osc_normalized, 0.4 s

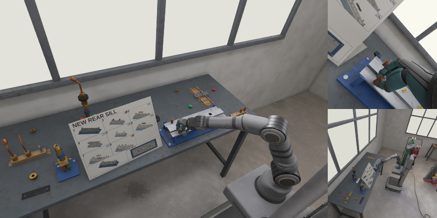R 528 244 87, 10 3 -99, 99 -1 10, 4, tips 11 32 104, 20 49 105, 4 50 105. Base. Camera -87 748 960, 63 -39 -67, -48 -88 7

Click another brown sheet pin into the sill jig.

[0.004, -0.167, 0.195, 0.000, 0.000, 0.000, 0.77, -0.018, -0.107, 0.036, 0.012, 0.062, 0.020, -0.002, 0.059, 0.022, 0.000, 0.000, 0.000]
